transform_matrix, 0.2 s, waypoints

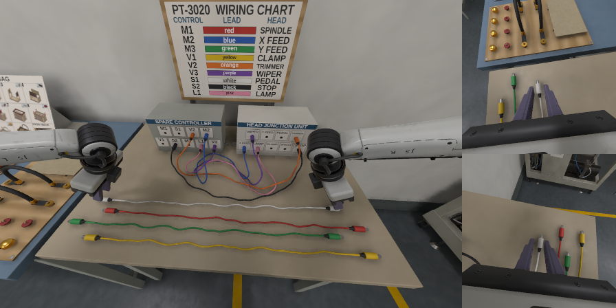R 414 -306 49, 3 -50 -86, -100 -5 -1, 26. L 402 438 50, 1 50 -87, 100 -2 0, 26. Base. Head 3 44. Camera 152 4 487, 72 4 -69, 5 -100 0
right matrix: 0.037 -0.999 0.030 0.414 -0.864 -0.047 -0.501 -0.306 0.502 -0.008 -0.865 0.049; gripper: 0.026
left matrix: 0.014 1.000 0.013 0.402 0.867 -0.018 0.498 0.438 0.498 0.005 -0.867 0.050; gripper: 0.026
base: 0.000 0.000 0.000
head: 0.054 0.768

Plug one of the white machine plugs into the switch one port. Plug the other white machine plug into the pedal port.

right matrix: 0.015 -1.000 0.013 0.410 -0.865 -0.020 -0.501 -0.306 0.502 -0.004 -0.865 0.046
left matrix: -0.006 1.000 0.001 0.400 0.867 0.005 0.498 0.439 0.498 0.004 -0.867 0.046
